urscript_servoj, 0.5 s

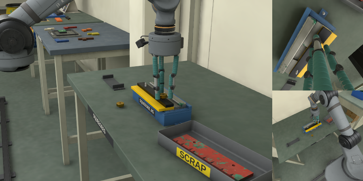R joints 22 -24 46 78 -18 66 -3, 651 -50 87, 1 0 -100, -23 -97 0, 33. Torso joints 779. Base. Camera 181 -938 467, 36 86 -35, 92 -39 0
servoj([0.3870, -0.4105, 0.7998, 1.3533, -0.3178, 1.1521, -0.0546])
rq_move(188)
set_torso([0.779])
set_base([0.000, 0.000, 0.0000])

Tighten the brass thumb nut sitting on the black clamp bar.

servoj([0.4443, -0.4843, 0.8177, 1.3167, -0.3229, 1.1819, -1.0962])
set_base([0.000, 0.000, -0.0001])
